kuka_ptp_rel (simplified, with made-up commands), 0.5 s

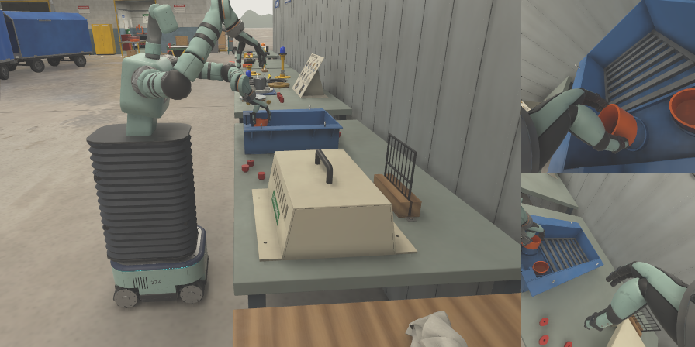R joints 64 82 1 105 136 -129 66, 469 -351 382, 1 1 -100, 96 29 1, 68, tips 13 -1 105, 17 79 106, 3 80 106. L joints 93 25 -74 94 92 -124 150, 532 -22 98, -1 0 -100, -93 -37 1, 54, tips 13 -7 105, 18 -73 105, 4 -74 106. Torso joints 182. Base. Camera 394 -1699 507, 7 93 -37, 100 -8 -2

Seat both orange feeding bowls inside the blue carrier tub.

R: PTP_REL {A1 -0.02, A2 0.19, A3 -0.10, A4 0.15, A5 0.07, A6 -0.05, A7 0.03}
R: GRIP(67.8)
L: PTP_REL {A1 -3.15, A2 -1.22, A3 -1.58, A4 -1.19, A5 -5.04, A6 2.86, A7 -1.05}
L: GRIP(38.9)
